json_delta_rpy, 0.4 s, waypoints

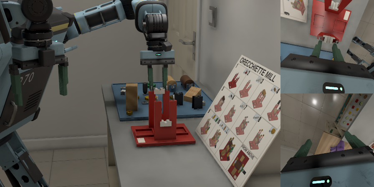R 383 -401 254, 0 0 -100, 48 88 0, 110. L 528 100 155, 8 -16 -98, -90 -43 0, 35. Base. Camera 907 -1251 543, -30 91 -28, 95 31 -1

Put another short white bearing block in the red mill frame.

{"right": {"position": {"x": 0.2, "y": -0.2, "z": -0.2}}, "left": {"position": {"x": -0.9, "y": -0.5, "z": -58.3}, "rotation": {"roll": 0.0, "pitch": 0.2, "yaw": -0.1}, "grip": 0.00}, "base": {"forward": -0.1, "left": 0.0, "turn_left": 0.0}}
